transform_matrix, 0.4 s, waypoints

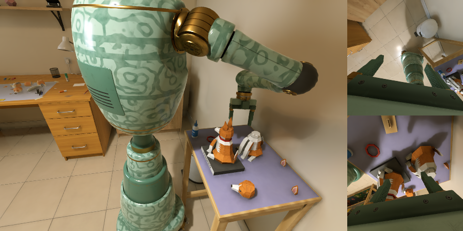R 306 -373 157, -25 -17 -95, 52 -85 2, 81. L 454 242 365, 0 0 -100, 0 -100 0, 110. Base. Camera -434 -483 606, 70 48 -53, 58 -81 3
right matrix: 0.813 0.524 -0.254 0.306 0.495 -0.852 -0.173 -0.373 -0.307 0.015 -0.952 0.157; gripper: 0.081
left matrix: 1.000 0.000 -0.001 0.454 0.000 -1.000 0.000 0.242 -0.001 0.000 -1.000 0.365; gripper: 0.110
base: 0.000 0.000 0.000

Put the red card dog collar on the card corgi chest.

right matrix: 0.955 -0.022 -0.295 0.299 -0.018 -1.000 0.015 -0.307 -0.296 -0.009 -0.955 0.127
